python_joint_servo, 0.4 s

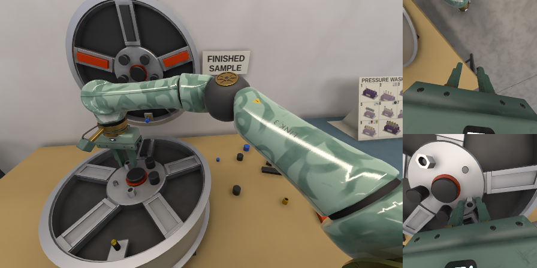R joints 116 5 -108 60 141 -100 119, 605 -33 183, 0 0 -100, 60 80 0, 28. L joints 155 85 -120 117 156 -137 101, 385 423 269, -1 0 -100, -28 96 0, 35. Torso joints 235. Base. Head -32 34. Camera 187 -46 527, 71 -44 -56, -52 -85 0
right.servo_j([2.031, 0.084, -1.891, 1.043, 2.465, -1.738, 2.075])
right.gripper.move(0.028)
left.servo_j([2.701, 1.480, -2.102, 2.049, 2.725, -2.391, 1.769])
left.gripper.move(0.035)
torso.move(0.235)
base.move(0.000, 0.000, 0.000)
head.move(-0.553, 0.593)

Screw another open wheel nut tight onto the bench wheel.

right.servo_j([1.932, 0.107, -1.695, 1.044, 2.347, -1.881, 1.308])
